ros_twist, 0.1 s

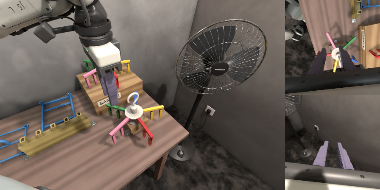R 450 -563 216, 76 -6 -64, -9 -100 0, 28. L 385 204 271, 1 0 -100, 64 77 0, 40. Base. Head 18 44. Camera 148 26 546, 68 22 -69, 31 -95 0

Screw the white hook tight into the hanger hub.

right_twist: {linear: {x: 0.000, y: 0.000, z: 0.000}, angular: {x: 0.00, y: 0.00, z: 0.00}}
right_gripper: {position: 0.028}
left_twist: {linear: {x: -0.056, y: 0.026, z: 0.001}, angular: {x: 0.00, y: 0.00, z: 0.00}}
left_gripper: {position: 0.040}
cmd_vel: {linear: {x: 0.000, y: 0.000}, angular: {z: 0.00}}
head: {pan: 0.00, tilt: 0.00}
